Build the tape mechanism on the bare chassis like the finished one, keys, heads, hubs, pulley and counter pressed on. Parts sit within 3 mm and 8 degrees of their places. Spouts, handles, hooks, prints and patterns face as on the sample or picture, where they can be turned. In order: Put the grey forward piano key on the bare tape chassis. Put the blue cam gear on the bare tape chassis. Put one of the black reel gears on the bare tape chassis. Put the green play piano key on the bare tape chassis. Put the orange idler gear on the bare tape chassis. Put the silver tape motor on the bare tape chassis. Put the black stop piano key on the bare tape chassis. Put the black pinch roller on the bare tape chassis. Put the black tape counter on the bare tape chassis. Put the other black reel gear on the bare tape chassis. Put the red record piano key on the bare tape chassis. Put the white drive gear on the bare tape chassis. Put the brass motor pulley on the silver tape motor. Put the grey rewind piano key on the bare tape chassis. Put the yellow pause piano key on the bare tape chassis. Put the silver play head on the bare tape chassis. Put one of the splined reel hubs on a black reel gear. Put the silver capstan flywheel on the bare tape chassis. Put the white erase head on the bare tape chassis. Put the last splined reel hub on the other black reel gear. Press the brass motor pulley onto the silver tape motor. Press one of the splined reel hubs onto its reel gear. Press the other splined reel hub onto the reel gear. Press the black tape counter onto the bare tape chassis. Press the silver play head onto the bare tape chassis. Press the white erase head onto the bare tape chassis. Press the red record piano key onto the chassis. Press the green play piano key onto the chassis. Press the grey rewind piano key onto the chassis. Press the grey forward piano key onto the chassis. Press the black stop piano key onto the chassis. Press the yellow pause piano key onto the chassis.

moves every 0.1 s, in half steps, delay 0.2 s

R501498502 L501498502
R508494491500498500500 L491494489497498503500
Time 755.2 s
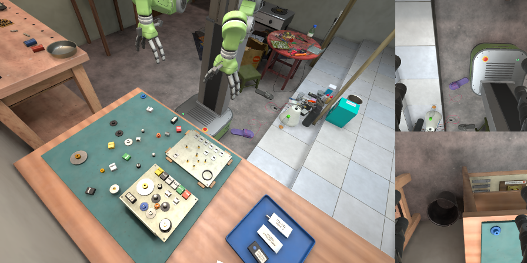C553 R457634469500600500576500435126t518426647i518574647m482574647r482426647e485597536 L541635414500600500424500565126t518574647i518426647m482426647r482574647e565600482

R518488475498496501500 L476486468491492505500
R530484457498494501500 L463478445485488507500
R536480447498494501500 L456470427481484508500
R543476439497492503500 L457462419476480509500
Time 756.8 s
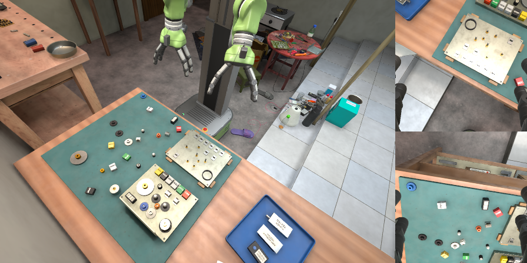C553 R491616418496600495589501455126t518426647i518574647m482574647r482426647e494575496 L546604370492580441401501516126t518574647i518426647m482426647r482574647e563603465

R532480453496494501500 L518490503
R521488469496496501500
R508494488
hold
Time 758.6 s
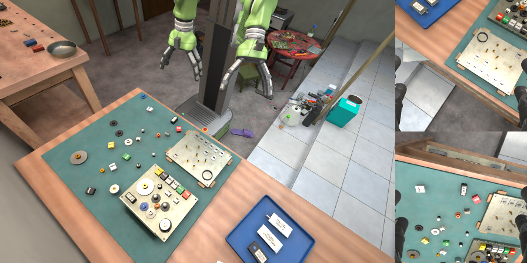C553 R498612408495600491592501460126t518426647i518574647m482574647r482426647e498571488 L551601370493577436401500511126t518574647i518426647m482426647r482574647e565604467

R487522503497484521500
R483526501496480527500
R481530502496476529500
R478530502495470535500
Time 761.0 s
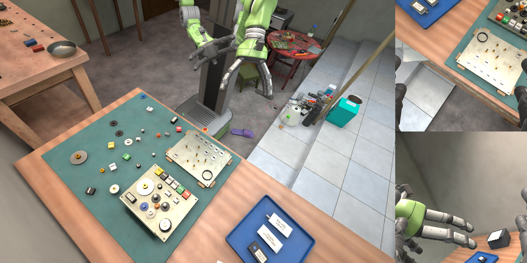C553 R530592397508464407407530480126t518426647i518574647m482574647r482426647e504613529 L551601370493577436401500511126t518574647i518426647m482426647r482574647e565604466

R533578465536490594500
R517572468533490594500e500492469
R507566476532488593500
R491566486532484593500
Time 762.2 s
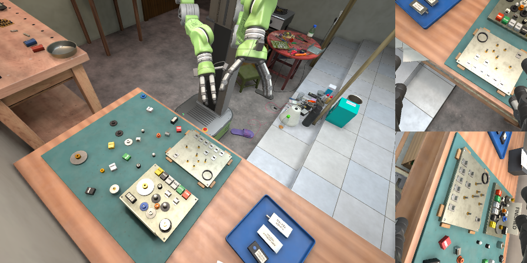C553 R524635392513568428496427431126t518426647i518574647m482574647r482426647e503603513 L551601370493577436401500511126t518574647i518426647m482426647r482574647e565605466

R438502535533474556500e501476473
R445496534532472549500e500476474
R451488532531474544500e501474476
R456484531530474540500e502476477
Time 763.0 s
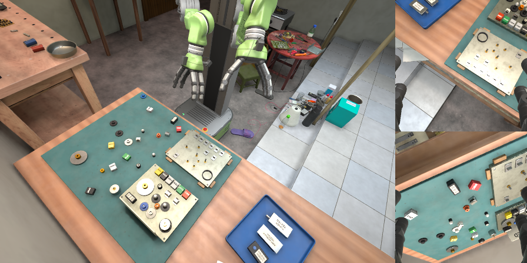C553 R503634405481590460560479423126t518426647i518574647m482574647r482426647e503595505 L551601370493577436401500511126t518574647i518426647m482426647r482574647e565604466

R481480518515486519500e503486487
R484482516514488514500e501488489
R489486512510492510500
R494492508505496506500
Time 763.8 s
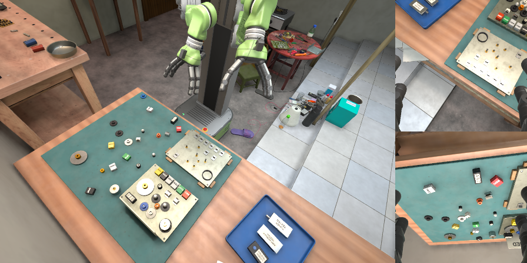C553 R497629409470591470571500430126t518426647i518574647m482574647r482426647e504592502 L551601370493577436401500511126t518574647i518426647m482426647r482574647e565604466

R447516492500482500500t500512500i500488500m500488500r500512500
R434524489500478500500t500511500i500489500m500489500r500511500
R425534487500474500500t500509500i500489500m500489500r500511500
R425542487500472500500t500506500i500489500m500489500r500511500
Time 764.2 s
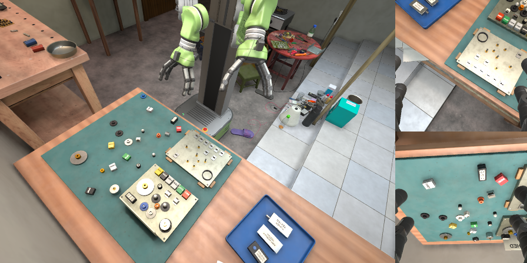C553 R488632407474591467578500438109t518437647i518563647m482563647r482437647e499594503 L551601370493577436401500511126t518574647i518426647m482426647r482574647e565604466

R438550491500472500500t500505500i500489500m500489500r500511500
R457554494498476501500t500505500i500489500m500489500r500511500
R477548498498484501500t500507500i500489500m500489500r500511500
R493534501497492500500t500508500i500489500m500489500r500511500
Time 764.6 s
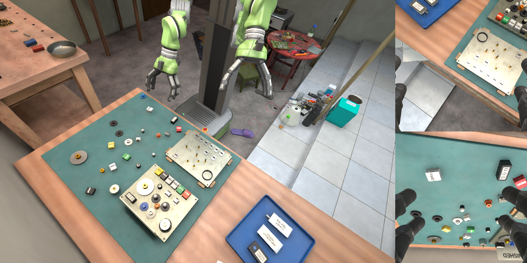C553 R475642404481591463589500454089t518445647i518550647m482550647r482450647e492599504 L551601370493577436401500511126t518574647i518426647m482426647r482574647e565604466

R500516503t500508500i500489500m500489500r500511500
Rt500509500i500488500m500488500r500512500
Rt500509500i500488500m500488500r500512500
Rt500508500i500489500m500489500r500511500
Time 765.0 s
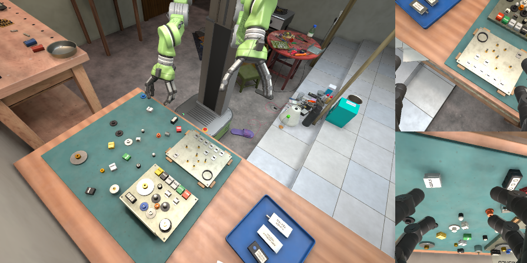C553 R474647404482591462590500457066t518455647i518537647m482537647r482463647e491601505 L551601370493577436401500511126t518574647i518426647m482426647r482574647e565604466

Rt500511500i500494500m500494500r500506500
Rt500512500i500496500m500496500r500504500
Rt500502499i500497499m500497499r500503499
Rt500511497i500481494m500481494r500519494
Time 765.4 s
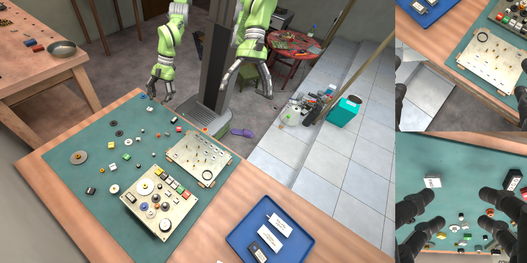C553 R474647404482591462590500457043t518468647i518527647m482527647r482473647e491601505 L551601370493577436401500511126t518574647i518426647m482426647r482574647e565604466

Rt500504500i500499500m500499500r500501500
R499500506t500509499i500491498m500491498r500509498
R498500507t500500501i500509502m500509502r500491502 B501500501
R498498510 B502501502
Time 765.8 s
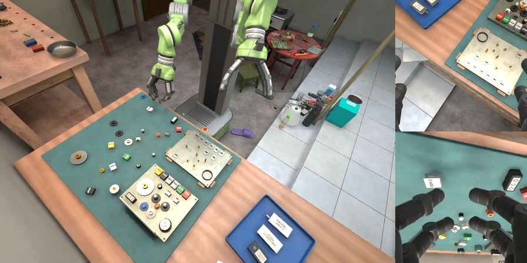C553 R474647404482591462590500457027t518475646i518519645m482519645r482481645e491601505 L551601370493577436401500511126t518574647i518426647m482426647r482574647e565604466

R497498513 B504501503
R496498514500502500500 B505502503
R497498515 B505502504
R495500519500502500500 B506503505
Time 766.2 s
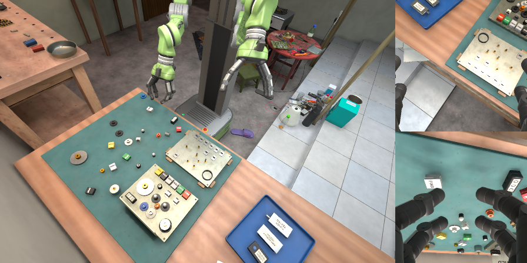C553 R474647404482591462590500457034t518475646i518525646m482525646r482475646e490602505 L552601368493577436401500510126t518574647i518426647m482426647r482574647e565604465

R495498522500502500500 B507503505
R494498525500504500500 B508503506
R494498525 B508503507
R493500531500502500500 B509503508
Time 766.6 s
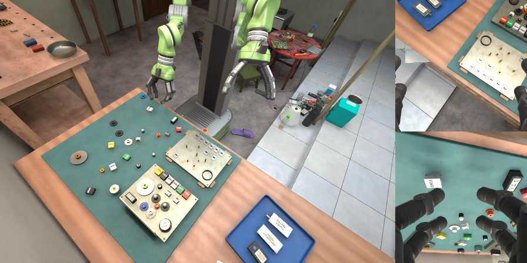C553 R474647404482591462590500457034t518475646i518525646m482525646r482475646e490604505 L553601366494577436400500509126t518574647i518426647m482426647r482574647e565604463

R492498532500502500500 B510504508
R493500533500504500500 B511504508
R493498533500504500500 B512504509
R492500536500504500500 B513505510
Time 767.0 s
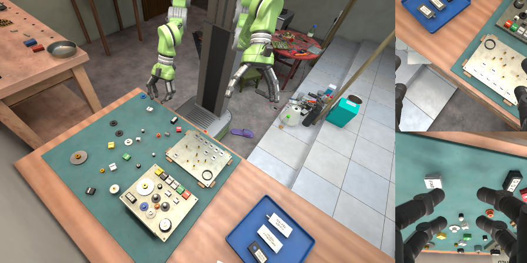C553 R474647405482590461590500457034t518475646i518525646m482525646r482475646e489606504 L556601362496577436400500507126t518574647i518426647m482426647r482574647e565604459

R490500540500504500500 B513505510
R491500541503504500500 B514505510
R490498541502506499500 B514505511
R488498545500506500500 B515506512
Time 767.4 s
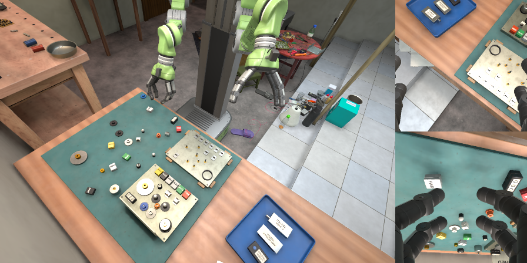C553 R474647405482591462591500457034t518475646i518525646m482525646r482475646e488609504 L559601357497577436400500504126t518574647i518426647m482426647r482574647e566604454

R488500545 B515506512
R490498546501504502500 B516506512
R489500545500506500500 B516506513
R489498548500506500500 B516506513
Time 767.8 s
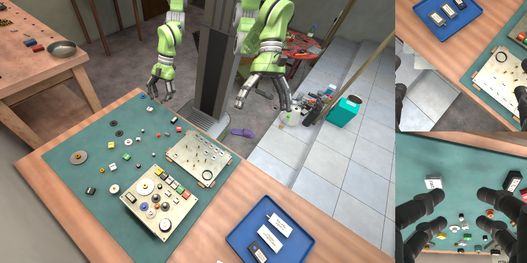C553 R474647405482591462591500458034t518475646i518525646m482525646r482475646e487611503 L563601351500577436400500501126t518574647i518426647m482426647r482574647e567604449

R487500551502506499500 B516506513
R489498550500506500500 B517507513
R488500550500506500500 B517507513
R488500549 B517506513
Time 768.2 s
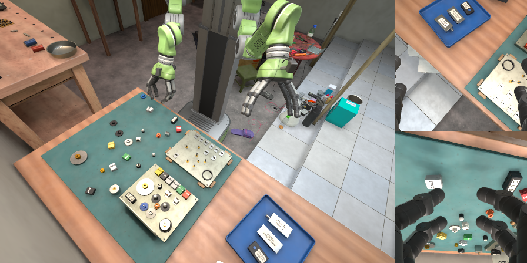C553 R475647405482591462590500457034t518475646i518525646m482525646r482475646e485613503 L568601345502577436400500497126t518574647i518426647m482426647r482574647e568604443

R487500549500506500500 B517506513
R487500549500506500500 B517507514
R487500551502506499500 B517507514
R490498549503506501500 B517506513
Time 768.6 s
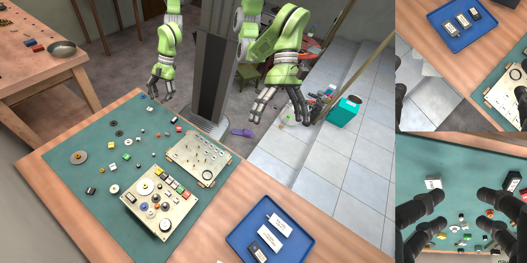C553 R474647405482590461590500457034t518475646i518525646m482525646r482475646e483614503 L573601339504577436400500493126t518574647i518426647m482426647r482574647e569604436

R490498549501506502500 B517506513
R487500548500504500500 B517506513
R488500547500504500500 B516506513
R489500546500506500500 B516506512
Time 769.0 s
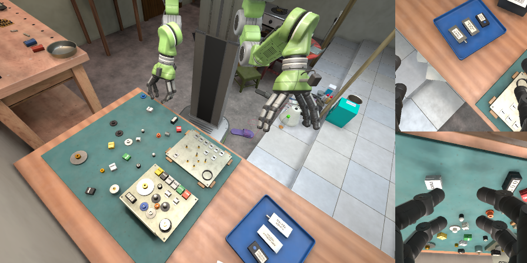C553 R475647405482591462590500457034t518475646i518525646m482525646r482475646e482614502 L578601333507577436401500489126t518574647i518426647m482426647r482574647e571604430

R489500546500506500500 B516506512
R489498545500504500500e498504537 B515506512
R489500543500504500500 B514506512
R491500542500504500500 B514505511
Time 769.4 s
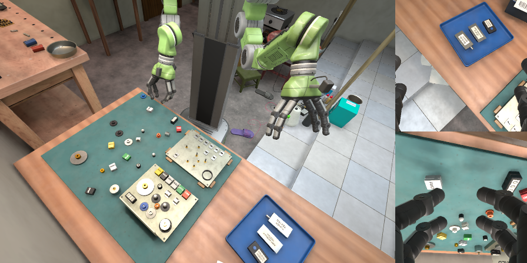C553 R475647405482591462590500457034t518475646i518525646m482525646r482475646e480614502 L583601328509577437401500486126t518574647i518426647m482426647r482574647e572604425

R491498539500506500500 B514505510
R490500537 B513505510
R490500537502504499500 B512505510
R493500535501504502500 B512504509
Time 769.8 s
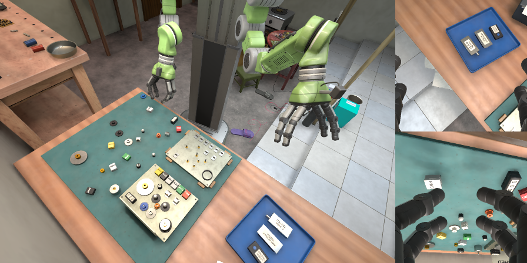C553 R475647405482591461590500457034t518475646i518525646m482525646r482475646e479614502 L588601324511577437402500483126t518574647i518426647m482426647r482574647e574605420

R494500533501504502500 B511504508
R492500529 B510504508
R491500527500502500500 B509504508
R493500526500504500500 B509503507
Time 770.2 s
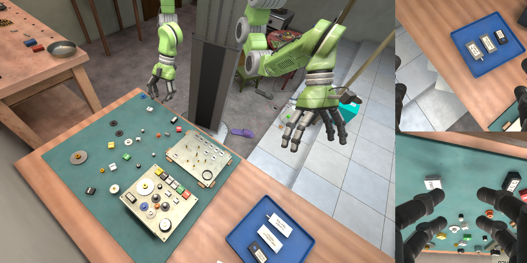C553 R475647405482591462591500457034t518475646i518525646m482525646r482475646e477613502 L592601320513577437402500480126t518574647i518426647m482426647r482574647e575605416

R494498524 B508503506
R495500521 B507502505
R496500517500502500500 B506502504
R497500516 B505502504
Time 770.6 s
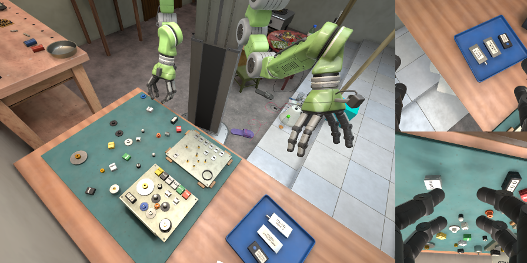C553 R475647405482591462591500458034t518475646i518525646m482525646r482475646e476612502 L594601318514577437402500478126t518574647i518426647m482426647r482574647e576605413

R497498514 B504502503
R498498511 B503501503
hold
R498500505
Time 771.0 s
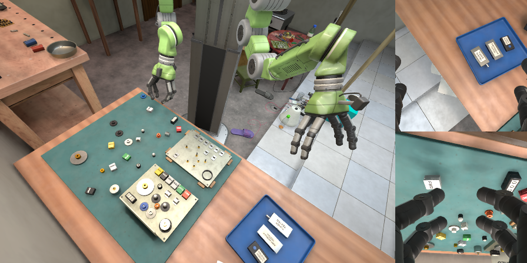C553 R475647405482591462591500458034t518475646i518525646m482525646r482475646e476611502 L596601316514577438403500477126t518574647i518426647m482426647r482574647e577605412

hold
hold
R501498502
hold
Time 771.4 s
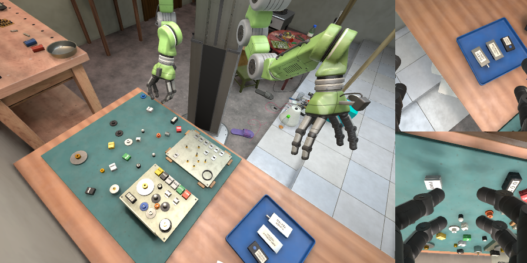C553 R475647405482591462591500458034t518475646i518525646m482525646r482475646e476611503 L596601316515577438403500477126t518574647i518426647m482426647r482574647e577605411

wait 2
R487504498502500499500e510508492
R472508493503500497500
R455514487507502495500
R442520481509502495500
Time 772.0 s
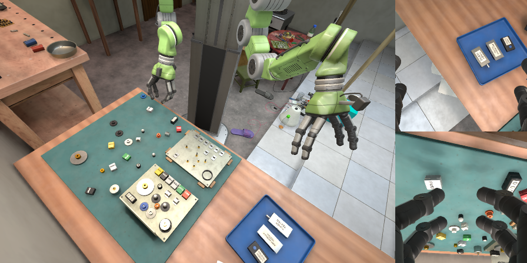C553 R473648405482591463591500458034t518475646i518525646m482525646r482475646e478612501 L596601316515577438403500477126t518574647i518426647m482426647r482574647e577605411

R440528481509502497500
R447534483509502497500
R467532491
R485528499
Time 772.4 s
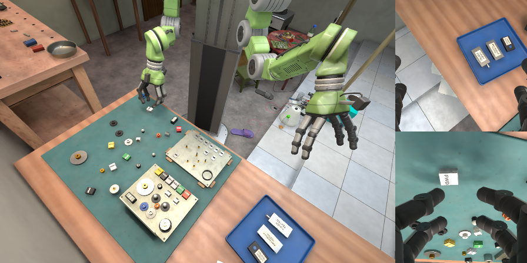C553 R462653401485594469590500457034t518475646i518525646m482525646r482475646e482615493 L596601316515577438403500477126t518574647i518426647m482426647r482574647e577605411

R497516503500500500500
hold
R501500502
R501500502
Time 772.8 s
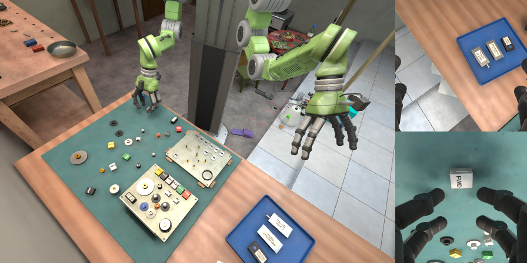C553 R459658400486595471590500456034t518475646i518525646m482525646r482475646e483616492 L596601316515577438403500477126t518574647i518426647m482426647r482574647e577605411

hold
hold
R501508504
R501516504
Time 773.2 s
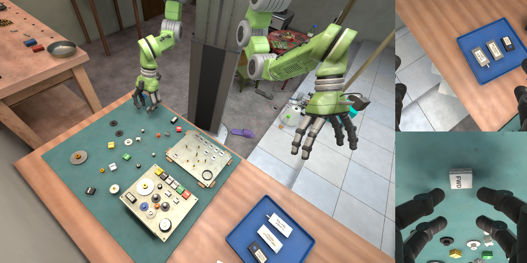C553 R459658400486595471590500456034t518475646i518525646m482525646r482475646e483616492 L596601316515577438403500477126t518574647i518426647m482426647r482574647e577605411

R501522504500498500500e501516502 Le500498500
R503522503
R503518503500498500500
R501512502
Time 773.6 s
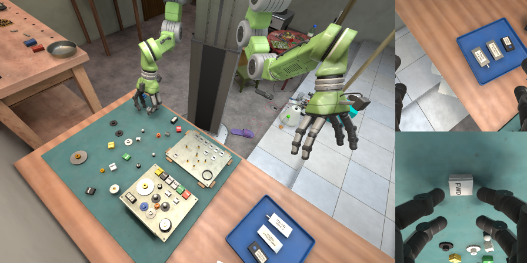C553 R459662400486595471590500457034t518475646i518525646m482525646r482475646e483618493 L596601316514577438403500477126t518574647i518426647m482426647r482574647e577605411

hold
R499504503
hold
Ri500500501
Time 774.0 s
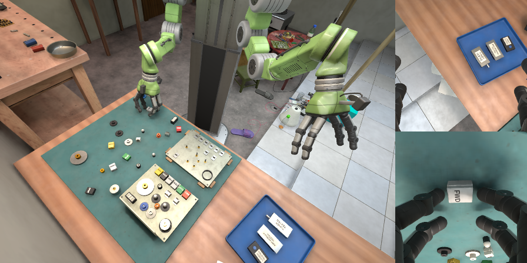C553 R460663400486595471591500458034t518475646i518525646m482525646r482475646e483618493 L596601316514577438403500477126t518574647i518426647m482426647r482574647e577605411

hold
R499508503i500501501
R499510503t500499500i500501501
R499512503
Rt500499501
hold
Ri500502502
Rt500502500i500499501m500498500r500502500
Rt500507500i500493500m500492500r500507500
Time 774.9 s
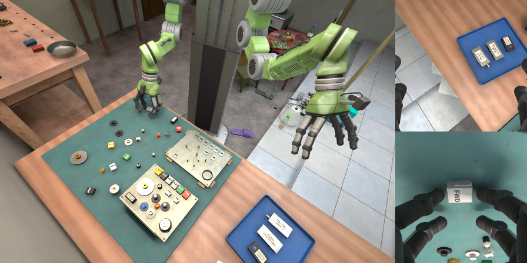C553 R460663400486595471590500457034t518475647i518525646m482525646r482475646e483618493 L596601317514577438403500477126t518574647i518426647m482426647r482574647e577605411

Ri500495500m500495500r500505500
Rt500511496i500484495m500486495r500514495
Rt500522491i500469487m500472487r500528487
Rt500528486i500462479m500465480r500535480
R503506501t501527488i500466482m500475486r500525486
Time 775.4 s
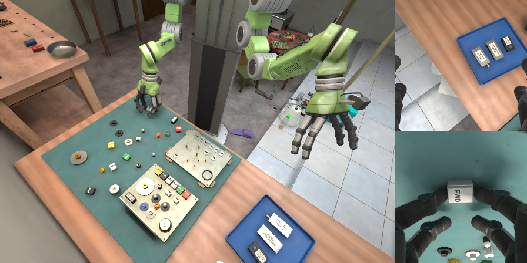C553 R459664400486595471590500457022t518480645i518518645m482514644r482486644e483618493 L596601317514577438403500477126t518574647i518426647m482426647r482574647e577605411

R504496501500508500500i500466482m500479489r500521489
R511482496500518500500
R531470480498534501500t500524490i500468484m500482491r500518491
R553466464497548499500t500517494i500476490m500490496r500510496
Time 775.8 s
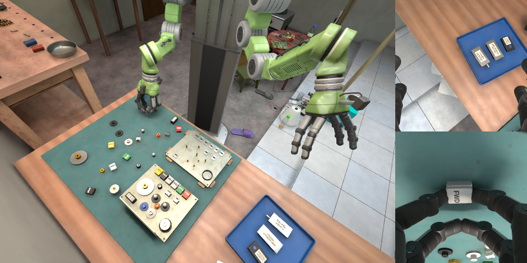C553 R460663400484595472589501454019t519482645i518517645m482505641r482495640e482618492 L596601316515577438403500477126t518574647i518426647m482426647r482574647e577605411

R567474457497558499500t500513496i500482494m500496499r500504499
R571484455500560500500t500516494i500478491m500492496r500508496
R573490455500560500500t500519492i500474488m500488493r500512493
R574494452499560498500t500521490i500470485m500484491r500516491e521480405
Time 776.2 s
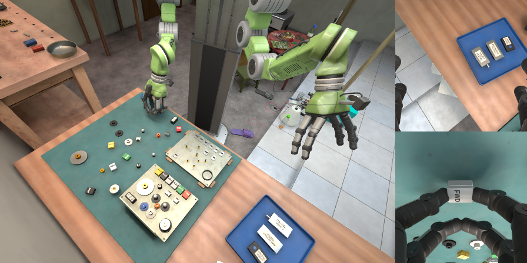C553 R471658393475594478568501427020t519482646i518518646m482506642r482494642e479615479 L596601316515577438403500477126t518574647i518426647m482426647r482574647e577605411

R575496454497560499500t500524488i500466482m500481488r500519488e529478404
R577498455497562499500t499526486i500463479m500479486r500522486e536472406
R575498456499562498500t499526487 Le501506496
R575498456499560498500t500525487m500479487r500521487
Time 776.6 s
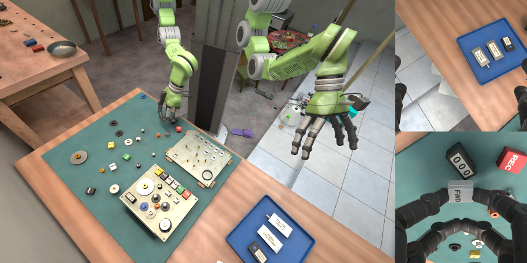C553 R486657383468594490532501405020t519482646i518518646m482505641r482495641e485610460 L596601316515577438403500477126t518574647i518426647m482426647r482574647e577604412

R575500456497560499500i501463479
R577498455497560499500
R577500455499560498500
R577498455499560498500
